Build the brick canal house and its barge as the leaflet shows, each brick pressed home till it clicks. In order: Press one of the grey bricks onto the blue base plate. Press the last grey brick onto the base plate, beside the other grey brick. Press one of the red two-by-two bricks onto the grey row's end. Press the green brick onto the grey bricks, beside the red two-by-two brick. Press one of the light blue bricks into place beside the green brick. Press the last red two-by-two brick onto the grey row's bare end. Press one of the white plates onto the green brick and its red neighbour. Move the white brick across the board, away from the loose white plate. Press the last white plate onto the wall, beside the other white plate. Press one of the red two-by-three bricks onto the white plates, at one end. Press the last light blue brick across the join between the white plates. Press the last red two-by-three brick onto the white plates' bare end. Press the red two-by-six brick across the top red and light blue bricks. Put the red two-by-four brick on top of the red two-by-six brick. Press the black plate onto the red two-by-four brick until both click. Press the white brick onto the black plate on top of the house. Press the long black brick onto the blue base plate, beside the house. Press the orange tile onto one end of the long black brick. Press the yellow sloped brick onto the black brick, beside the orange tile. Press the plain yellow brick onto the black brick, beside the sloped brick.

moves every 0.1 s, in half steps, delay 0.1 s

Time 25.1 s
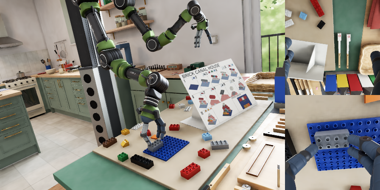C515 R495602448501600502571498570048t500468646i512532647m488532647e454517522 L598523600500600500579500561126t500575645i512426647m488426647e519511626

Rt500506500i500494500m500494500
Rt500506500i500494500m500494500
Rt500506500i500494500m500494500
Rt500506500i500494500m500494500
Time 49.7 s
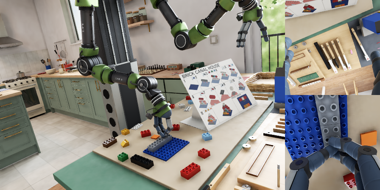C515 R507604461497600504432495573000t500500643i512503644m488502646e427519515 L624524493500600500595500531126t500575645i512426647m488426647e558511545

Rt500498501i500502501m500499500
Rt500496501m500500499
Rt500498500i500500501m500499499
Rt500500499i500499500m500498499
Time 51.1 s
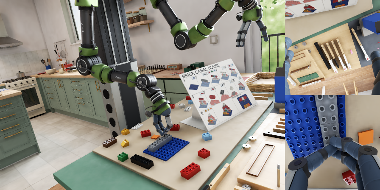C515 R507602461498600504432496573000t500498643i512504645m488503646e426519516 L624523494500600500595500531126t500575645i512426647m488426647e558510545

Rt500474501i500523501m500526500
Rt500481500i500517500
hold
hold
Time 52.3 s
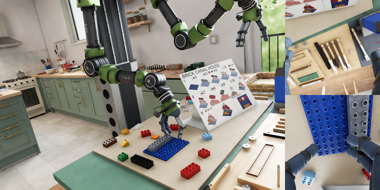C515 R518600449498600503436497577046t500468645i512531647m488531647e439522509 L624523494500600500595500531126t500575645i512426647m488426647e558510545

R586480402495512498500
R580482408495512498500
R570484422497510499500
R551488446497508499500
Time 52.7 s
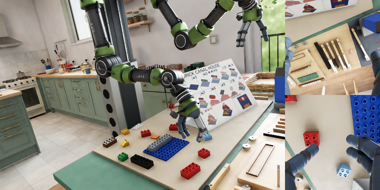C515 R533597431499600501442499581046t500468645i512531647m488531647e456523496 L624523494500600500595500531126t500575645i512426647m488426647e558511545

R526492472
R507496491
hold
hold
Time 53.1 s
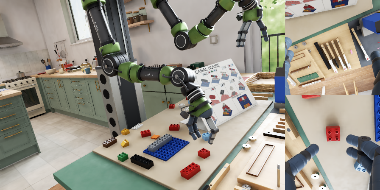C515 R540596424500600500445500583046t500468645i512531647m488531647e463522491 L624523494500600500595500531126t500575645i512426647m488426647e558511545

hold
R499532503500504500500
R499564504500506500500
R498582507
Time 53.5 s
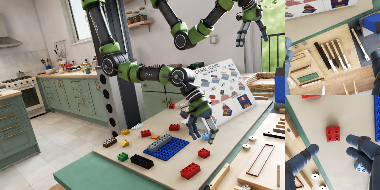C515 R540597424500600500445500584046t500468645i512531647m488531647e463522491 L624523494500600500595500531126t500575645i512426647m488426647e558511545

R499572504
R497546503
hold
hold
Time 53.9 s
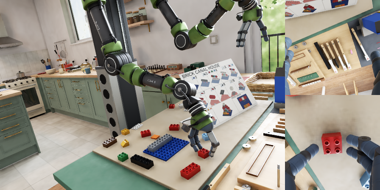C515 R540610424500600500447500585046t500468645i512531647m488531647e467521488 L624523494500600500595500531126t500575645i512426647m488426647e558511545

hold
hold
Rt500504500i500495500m500495500
Rt500505500i500494500
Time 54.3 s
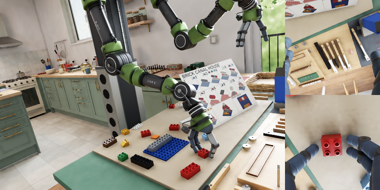C515 R540610425500600500447500585046t500468645i512531647m488531647e467521488 L624523494500600500595500531126t500575645i512426647m488426647e558511545

Rt500505500i500494500m500495500
Rt500505500i500494500m500495500
Rt500505500i500494500m500495500
Rt500505500i500494500m500495500
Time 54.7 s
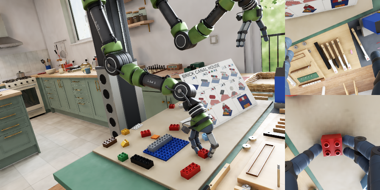C515 R540610424500600500447500585033t500474645i512524647m488525647e467521488 L624523494500600500595500531126t500575645i512426647m488426647e558511545

Rt500505500i500494500m500495500
Rt500501500i500498499m500499500
Rt500510497i500491497m500492498
Rt500519492i500484493m500485494
Rt500526488i500479491m500480492
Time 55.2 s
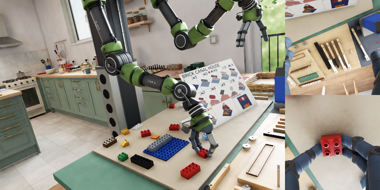C515 R540610425500600500447500585027t500477645i512521647m488521647e467521488 L624523494500600500595500531126t500575645i512426647m488426647e558511545

Ri500479492
R499494503m500480493
R499464503t500523490
R499430503i500478492
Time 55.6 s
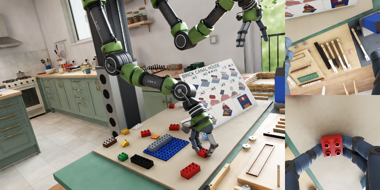C515 R540610425500600500447500585026t500479644i512521647m488521647e467521488 L624523494500600500595500531126t500575645i512426647m488426647e558511545

R500404500
R498400501
R498430501
R499464503
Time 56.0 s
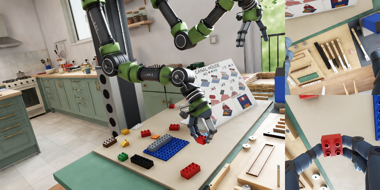C515 R540594424500600500447500585026t500479644i512521647m488521647e463522491 L624523494500600500595500531126t500575645i512426647m488426647e558511545

hold
hold
hold
hold
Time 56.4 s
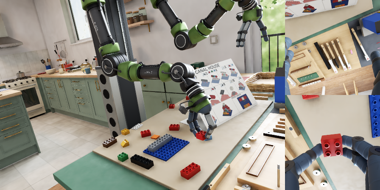C515 R540592425500600500447500585026t500479644i512521647m488521647e462522491 L624523494500600500595500531126t500575645i512426647m488426647e558511545

R498498501 B495496500
B485488500
B474479500
B465471500
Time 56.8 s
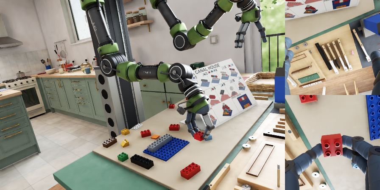C515 R536592425499600500447500585026t500479644i512521647m488521647e459522492 L621524494499600500595501531126t500575645i512426647m488426647e554511545

B458465499
B453461499
B451460500
B451460500
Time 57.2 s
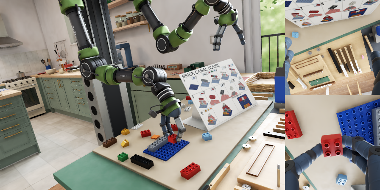C515 R510592427500600500447500585026t500479644i512521647m488521647e437522494 L594523496500600500595500531126t500575645i512426647m488426647e532511547

B454463500
B459467499
B467473500
B475479500
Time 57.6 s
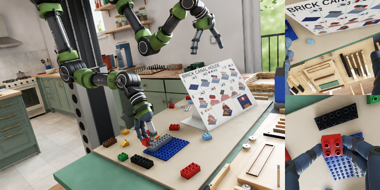C515 R486592429500600500447500585026t500479644i512521647m488521647e412522495 L570523498500600500595500531126t500575645i512426647m488426647e507511549

B486488500
hold
hold
hold
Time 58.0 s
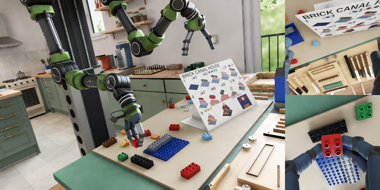C515 R479592429500600500447500585026t500479644i512521647m488521647e403522496 L563523498500600500595499531126t500575645i512426647m488426647e498510549

hold
hold
Rm500479492
hold
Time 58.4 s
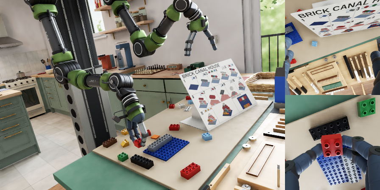C515 R481592429500600500447500585026t500479644i512521647m488521647e403522496 L565523498500600500595500531126t500575645i512426647m488426647e499511549

hold
hold
hold
hold
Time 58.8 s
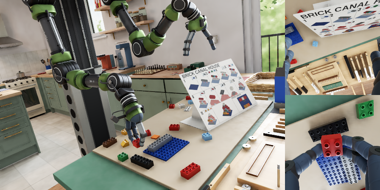C515 R480592429500600500447500585026t500479644i512521647m488521647e403522496 L564523498500600500595500531126t500575645i512426647m488426647e498511549

hold
R521516535503488501500
R545534569503476503500
R565546594503466503500
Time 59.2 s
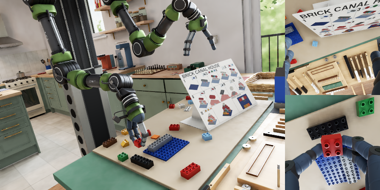C515 R482593432499600501444499583026t500479644i512521647m488521647e403522496 L564523498500600500595500531126t500575645i512426647m488426647e498511549

R565546594505468502500
R547530566504478501500
R523514534503488501500
hold
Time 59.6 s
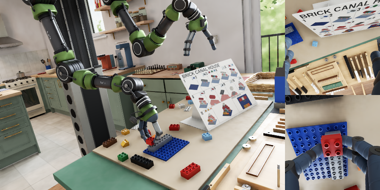C515 R492601446497600502431496572026t500479644i512521647m488521647e407521496 L565523498500600500595500531126t500575645i512426647m488426647e498511549

hold
hold
R494506502499502498500
R493512505499504496500
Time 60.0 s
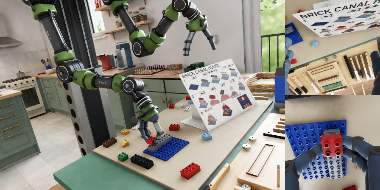C515 R492601446497600503430496571026t500479644i512521647m488521647e408521497 L564523498500600500595500531126t500575645i512426647m488426647e498511549

R493514505
R497508503
R498504501
R500502500
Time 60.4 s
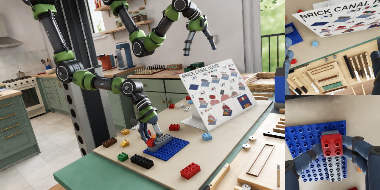C515 R492603447498600502431497573026t500479644i512521647m488521647e407522497 L564523498500600500595500531126t500575645i512426647m488426647e498511549

R502502499
R502504499
R500512500
R498518501
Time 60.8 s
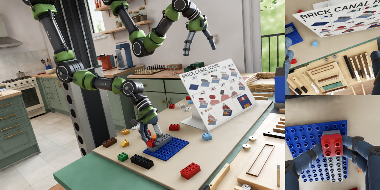C515 R492603447498600502431497573025t500479644i512521647m488521647e408521497 L564523498500600500595500531126t500575645i512426647m488426647e498511549

R498524501t500522491m500478491
R498526501
Rt500523490i500478492m500480493
hold
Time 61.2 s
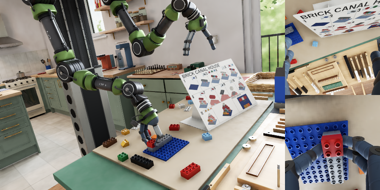C515 R492605447499600502431498572025t500479644i512521647m488522646e408521496 L564523498500600500595500531126t500575645i512426647m488426647e498510549

R496512501
R497502503
R495500504
hold
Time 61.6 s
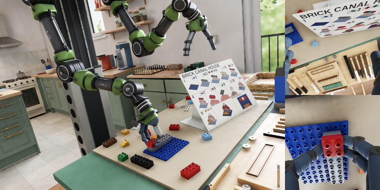C515 R492604447498600502431497572025t500480643i512522647m488522646e408521496 L564523498500600500595500531126t500575645i512426647m488426647e498510549

hold
hold
Rt500512496i500488497m500489497
Rt500501500i500500501m500500501
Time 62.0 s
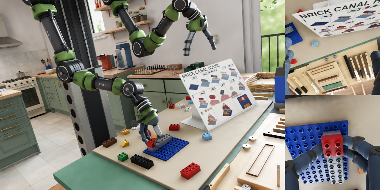C515 R492604447498600502431497572026t500479644i512522647m488522646e408521497 L564523498500600500595500531126t500575645i512426647m488426647e498511549

Rt500499500i500502500m500502500
Rt500498500i500503500m500503500
Rt500497499i500504499m500504499
Rt500493500i500508500m500506500
Rt500491501m500506500
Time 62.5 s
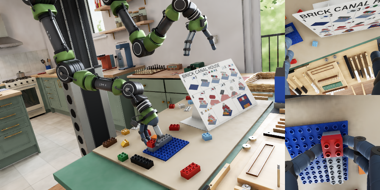C515 R492605447498600502431497572032t500476644i512525647m488525646e408521497 L564523498500600500595500531126t500575645i512426647m488426647e498511549

Rt500494502
hold
hold
R497484499500502500500
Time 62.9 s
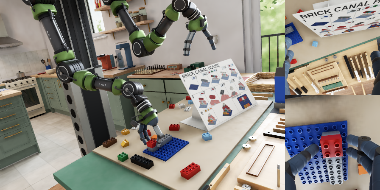C515 R492605447498600502431497572046t500468645i512531647m488530646e408521497 L564523498500600500595500531126t500575645i512426647m488426647e498511549

R496460499500506500500i500500499
R484444497500522500500
R468444494498544501500
R454458491498564501500
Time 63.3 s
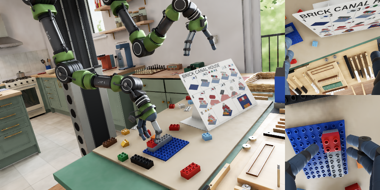C515 R491598446498600502437497578046t500468646i512531646m488531646e406522498 L564523498500600500595500531126t500575645i512426647m488426647e498511549

R447476489498576501500
R445490489498578501500
R447498489496578501500
R447502489496578501500
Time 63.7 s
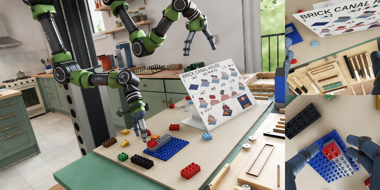C515 R482594444499600502476498597046t500468646i512531646m488531646e402522499 L564523498500600500595500531126t500575645i512426647m488426647e498511549

R445504489496578501500
R445502489498578501500
R445502489498578501500
R445502489498578501500
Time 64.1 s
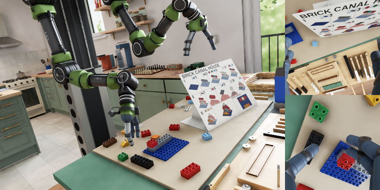C515 R472595442500600501524500597046t500468646i512531646m488531646e402522500 L564523498500600500595500531126t500575645i512426647m488426647e498511549

R445504489498578501500
R449502488500574500500
R458502489500562500500
R470500493500544500500
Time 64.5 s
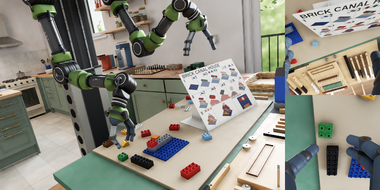C515 R463595440500600500565500576046t500468646i512531646m488531646e402522499 L564523498500600500595500531126t500575645i512426647m488426647e498511549

R482500498500524500500
hold
hold
hold
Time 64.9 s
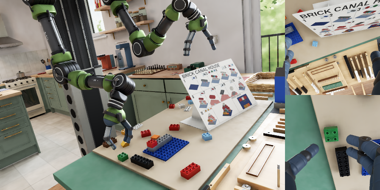C515 R460596439500600500576500565046t500468646i512531646m488531646e402522498 L564523498500600500595500531126t500575645i512426647m488426647e498511549

R499532498
R499564496500498500500
R497582497
R497572499
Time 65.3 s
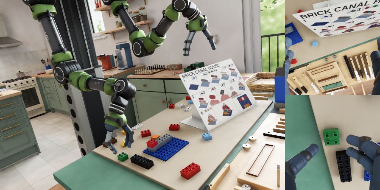C515 R460602439500600500575500566046t500468646i512531646m488531646e404522497 L564523498500600500595500531126t500575645i512426647m488426647e498511549

R498546501
hold
hold
hold
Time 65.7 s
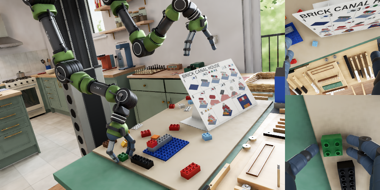C515 R460610439500600500575500566046t500468646i512531646m488531646e407521495 L564523498500600500595500531126t500575645i512426647m488426647e498511549

hold
Rt500504500i500497500m500496500
Rt500505500i500496500
Rt500505500m500495500
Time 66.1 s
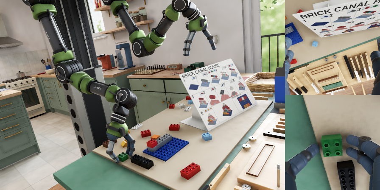C515 R460610439500600500575500566043t500470646i512530646m488529646e407521495 L564523498500600500595500531126t500575645i512426647m488426647e498511549

Rt500505500i500496500m500496500
Rt500505500i500496500m500496500
Rt500505500i500496500m500496500
Rt500505500i500496500m500496500
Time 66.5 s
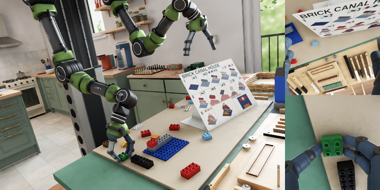C515 R460610439500600500575500566032t500476646i512525646m488524646e407521495 L564523498500600500595500531126t500575645i512426647m488426647e498511549

Rt500501500i500496500m500499500
Ri500501500
Rt500510496i500494498m500493498
Rt500520492i500487496m500485496
Rt500526488i500481493m500480493
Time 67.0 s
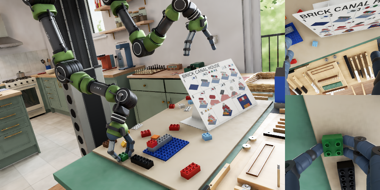C515 R460610439500600500575500566028t500479645i512523646m488523646e407521495 L564523498500600500595500531126t500575645i512426647m488426647e498511549

Rm500480493
Rt500522490i500480493
R501496502500496500500m500479493
R510478505501484502500
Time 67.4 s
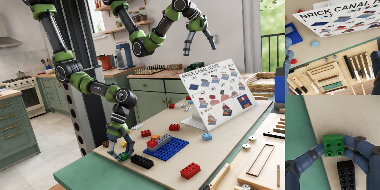C515 R460610439500600500575500566026t500481644i512523646m488523646e407521495 L564523498500600500595500531126t500575645i512426647m488426647e498511549

R525458510501468502500
R541432515500450500500
R550418521500438500500
R557416523500430500500
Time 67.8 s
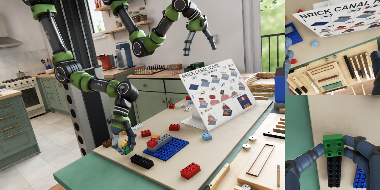C515 R465602440500600500560500580026t500481644i512523646m488523646e405522497 L564523498500600500595500531126t500575645i512426647m488426647e498511549

R557426524501428502500
R559444522503426501500
R559460522502426499500
R559478522504426499500
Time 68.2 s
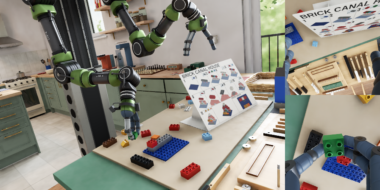C515 R476590444498600501519500598026t500481644i512523646m488523646e403522499 L564523498500600500595500531126t500575645i512426647m488426647e498511549

R559490524502428499500
R559504522502428499500
R559514522504428499500
R557528523504426499500
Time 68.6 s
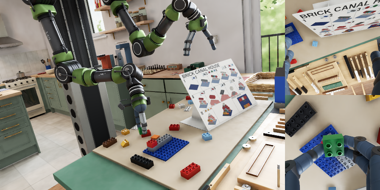C515 R486589448498600501475498597026t500481644i512523646m488523646e404522499 L564523498500600500595500531126t500575645i512426647m488426647e498511549

R557536523504428499500
R550538521503436497500
R539532516503450497500
R522522509501470497500t500521491m500479492
